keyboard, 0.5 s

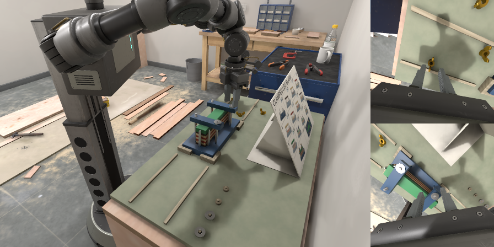R 164 368 721, 1 100 0, 40 0 -92, 41. L 276 521 1120, 0 100 0, -42 0 -91, 32. Base. Camera 600, -1 54 84, 100 2 0

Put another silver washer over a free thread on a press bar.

R> a41 f24 s138 q8
